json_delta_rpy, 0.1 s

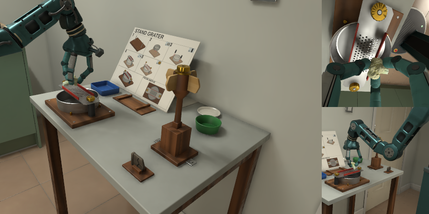R 435 215 128, -21 -6 -98, -95 -23 22, 25, tips 0 -18 152, 20 11 152, -18 11 152. Base. Camera 456 -630 411, 31 85 -42, 95 -31 7

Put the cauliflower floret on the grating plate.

{"arm": {"grip": 0.07}}
